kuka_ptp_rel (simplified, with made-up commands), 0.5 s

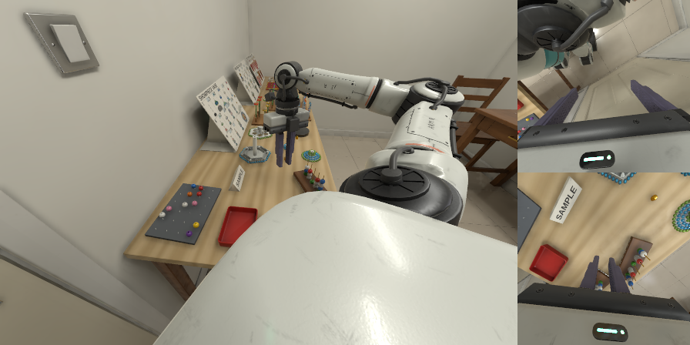R joints 69 103 -62 104 -80 99 39, 284 -540 134, -7 6 -100, -59 -81 0, 23. L joints 21 116 29 136 -35 101 -126, 195 285 290, 0 0 -100, 0 100 0, 128. Torso joints 288. Base. Head -60 39. Camera 113 -74 488, 39 -67 -64, -87 -50 0

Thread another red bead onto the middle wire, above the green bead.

R: PTP_REL {A1 -1.22, A2 -19.18, A3 3.37, A4 -2.16, A5 -7.41, A6 1.52, A7 10.16}
